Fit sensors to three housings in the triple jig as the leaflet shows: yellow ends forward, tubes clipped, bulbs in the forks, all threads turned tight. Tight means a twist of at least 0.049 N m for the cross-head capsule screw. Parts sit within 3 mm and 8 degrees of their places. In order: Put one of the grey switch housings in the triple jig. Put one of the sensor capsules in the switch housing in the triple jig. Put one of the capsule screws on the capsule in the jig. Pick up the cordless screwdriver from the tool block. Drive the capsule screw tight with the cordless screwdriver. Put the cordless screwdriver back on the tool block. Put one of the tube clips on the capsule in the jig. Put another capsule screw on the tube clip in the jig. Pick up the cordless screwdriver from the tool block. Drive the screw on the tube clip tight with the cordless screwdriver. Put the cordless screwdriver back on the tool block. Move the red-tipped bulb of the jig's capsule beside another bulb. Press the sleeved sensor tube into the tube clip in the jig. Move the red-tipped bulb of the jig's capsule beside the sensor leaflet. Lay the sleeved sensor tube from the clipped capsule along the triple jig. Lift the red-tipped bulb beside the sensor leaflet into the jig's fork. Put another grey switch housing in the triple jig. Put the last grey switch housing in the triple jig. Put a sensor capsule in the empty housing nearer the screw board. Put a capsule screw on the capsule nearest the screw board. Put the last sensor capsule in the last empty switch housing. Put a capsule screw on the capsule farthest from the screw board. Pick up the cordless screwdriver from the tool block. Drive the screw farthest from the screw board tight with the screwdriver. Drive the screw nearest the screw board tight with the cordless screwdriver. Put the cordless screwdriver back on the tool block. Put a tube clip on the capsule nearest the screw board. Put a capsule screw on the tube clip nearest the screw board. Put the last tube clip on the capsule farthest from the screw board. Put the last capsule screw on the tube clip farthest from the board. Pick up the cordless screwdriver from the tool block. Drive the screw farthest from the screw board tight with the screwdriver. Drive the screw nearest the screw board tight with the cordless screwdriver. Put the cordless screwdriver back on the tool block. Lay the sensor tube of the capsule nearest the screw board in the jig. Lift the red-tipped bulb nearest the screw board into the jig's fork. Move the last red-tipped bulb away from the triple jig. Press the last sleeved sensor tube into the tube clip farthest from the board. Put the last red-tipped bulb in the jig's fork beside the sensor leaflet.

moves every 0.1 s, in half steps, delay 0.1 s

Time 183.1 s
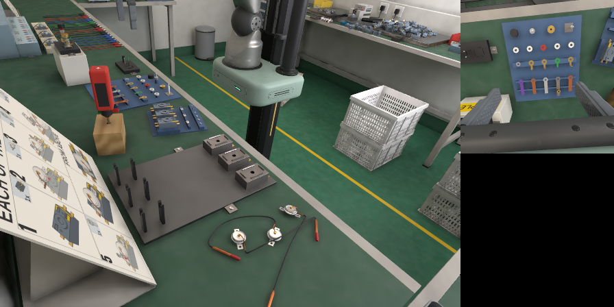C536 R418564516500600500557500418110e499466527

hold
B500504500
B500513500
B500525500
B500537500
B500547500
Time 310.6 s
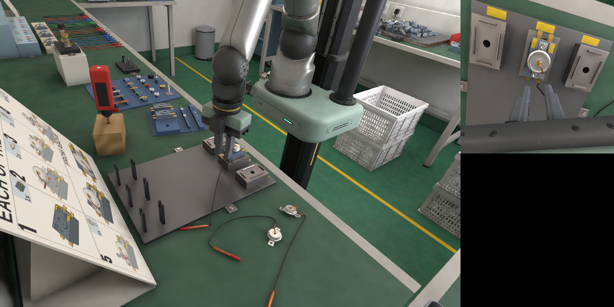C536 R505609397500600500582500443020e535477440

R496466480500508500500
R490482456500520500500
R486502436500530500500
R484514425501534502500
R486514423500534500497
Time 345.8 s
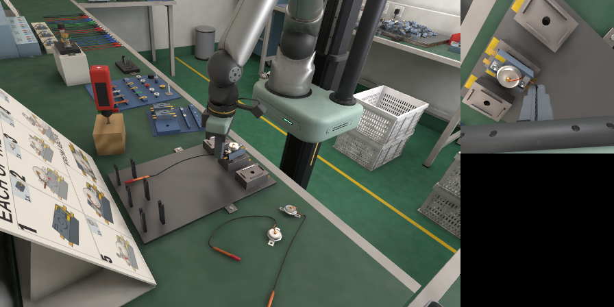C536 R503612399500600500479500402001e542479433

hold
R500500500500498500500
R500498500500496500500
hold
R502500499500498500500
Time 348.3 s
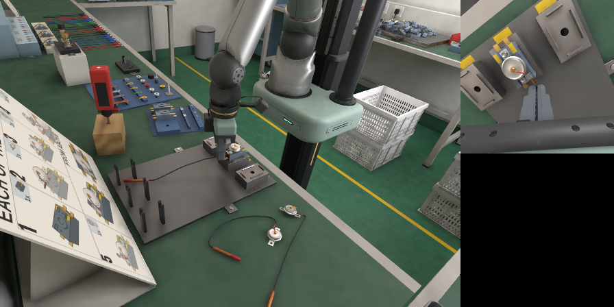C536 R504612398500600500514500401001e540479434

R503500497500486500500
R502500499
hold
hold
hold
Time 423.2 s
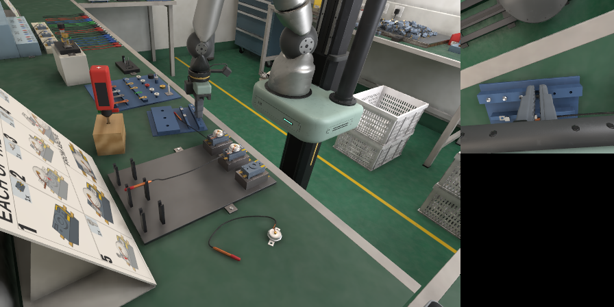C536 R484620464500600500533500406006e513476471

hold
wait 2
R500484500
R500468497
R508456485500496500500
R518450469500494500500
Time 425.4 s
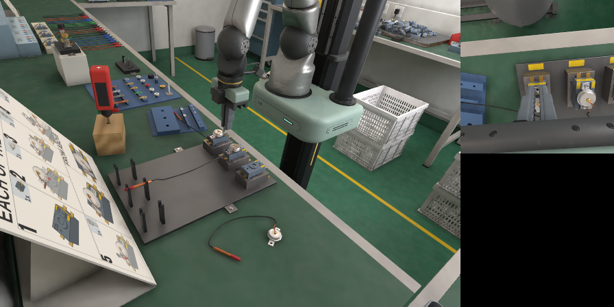C536 R507606426500600500557500418006e536469461

R501514502
R500514500
R500512500
R500508500
hold
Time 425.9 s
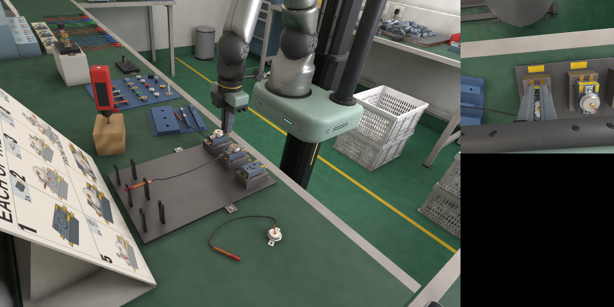C536 R507609426501600500557500418006e534470458

hold
R500502500500500500509
hold
hold
hold
R500488500
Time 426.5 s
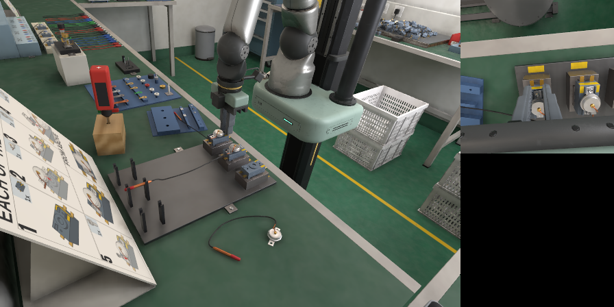C536 R507609426500600500557500418015e533470458

R500468500
R501462494500492500500
R504470483500478500500
R508484475500470500500
R511494473500466500500
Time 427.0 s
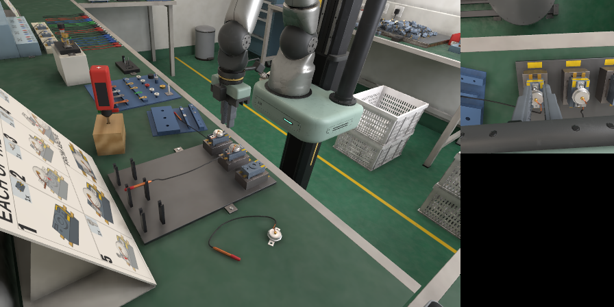C536 R508603424500600500563500423015e538468463

R510500471500464500525
R510500471500464500500
R510500471500464500500
R510500471500462500500
R510500471500464500500
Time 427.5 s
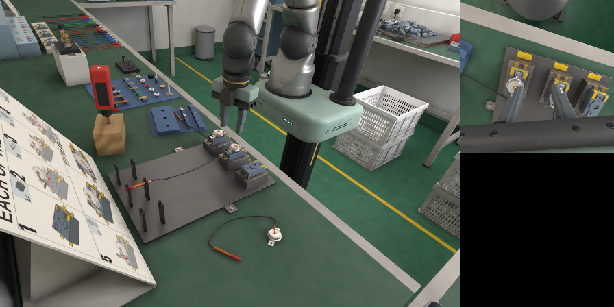C536 R510602417500600500586500448040e537468460

R510500471500464500500
R510500471500464500500
R510500471500464500500
R508500472500464500500
R508500472500464500500
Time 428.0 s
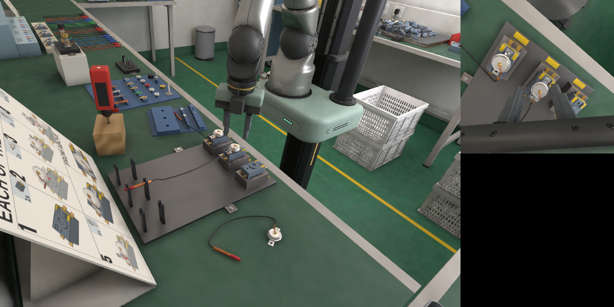C536 R513602408500600500598500482040e535470457

R508500470500464500500
R510500471500464500500
R510500471500464500500
R510500471500464500500
R510500471499464498500
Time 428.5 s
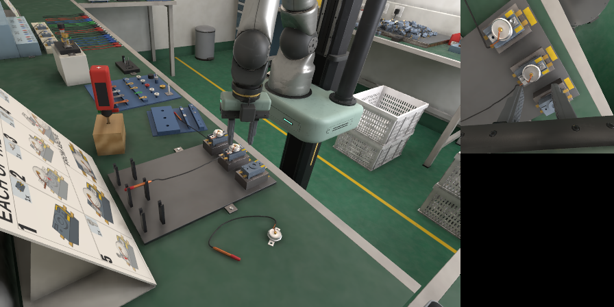C536 R516602401500600501599500517040e533472453

R510500471499464498500
R510500471498464501500
R510500471498464501500
R511500473500464500500
R508500472500464500500
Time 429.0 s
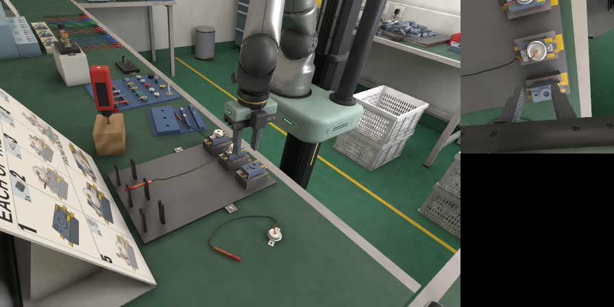C536 R519602392500600500587500550040e530474450

R508502478500472500500
R502500490500486500500
hold
hold
hold
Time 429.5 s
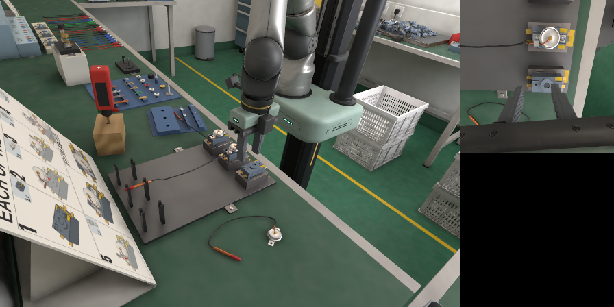C536 R520602388500600500575500566040e528476448

R505500488500486500500
R509500474500470500500
R508502470500464500500
R508502472500462500500
R510500471500462500500
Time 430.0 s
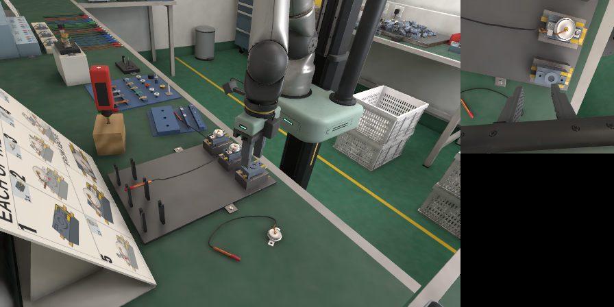C536 R522602383500600500558500581040e527477446

R510500471500464500500
R510500471500464500500
R511500473500464500500
R510500471500464500500
R510500471500464500500
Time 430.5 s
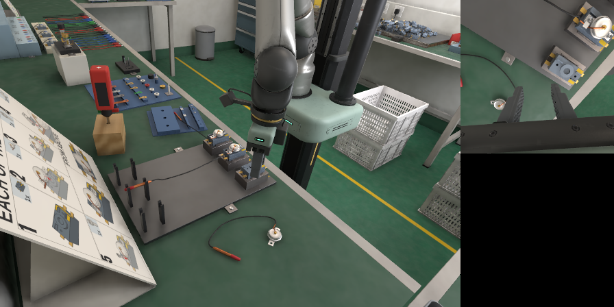C536 R525602375500600501526500596040e523481442

R510500471498464501500
R510500471497464500500
R510500471499464498500
R508500472500464500500
R510500471500464500500
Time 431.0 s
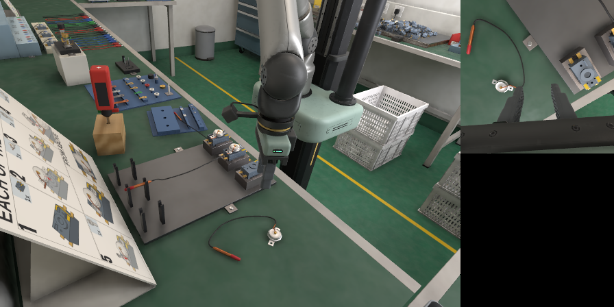C536 R528602367500600500491500600040e520485437

R510500471500464500500
R510500471500464500500
R511500473500464500500
R510500471500464500500
R510500471500464500500
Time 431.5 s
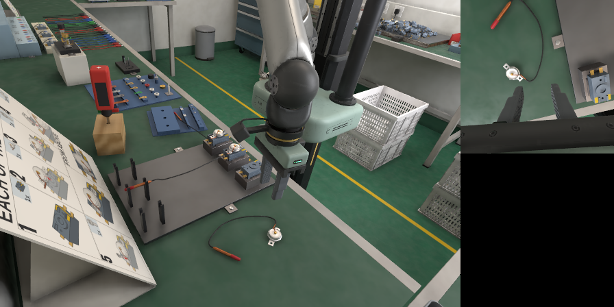C536 R530602359500600500457500590040e517491433

R510500471500464500500
R510500471500464500500
R510502471500464500500
R510508471500464500500
R509536477500470500500
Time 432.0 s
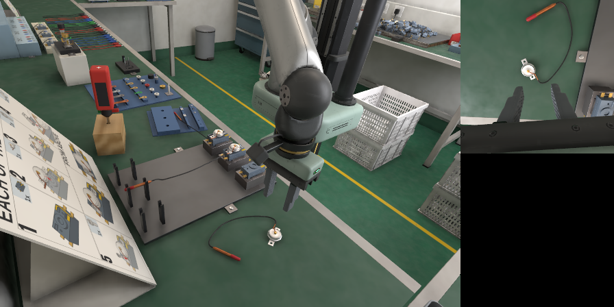C536 R533602351500600500429500570040e515497427

R506562482498478501500
R504564489497486500500
R500548497
R500526500500500500500
R500510500
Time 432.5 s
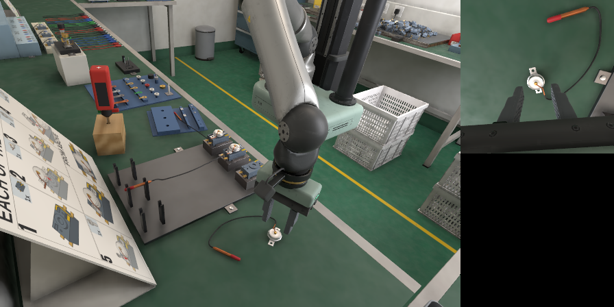C536 R534616348500600500419500559040e513506420

hold
hold
R500514497500504500500
R500528497500506500500
R500532497
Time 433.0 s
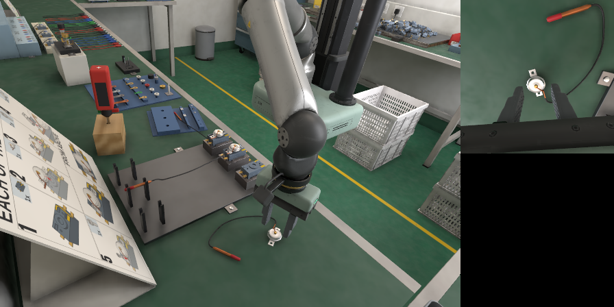C536 R534618347500600500420500560040e513507419

R500528497500502500500
R502518499
R500506500
hold
R500502500500500500480
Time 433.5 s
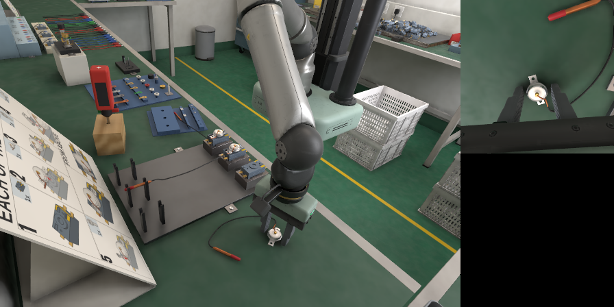C536 R534623347500600500421500562040e513511416

hold
hold
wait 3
R500482500
R500458500
R500430500
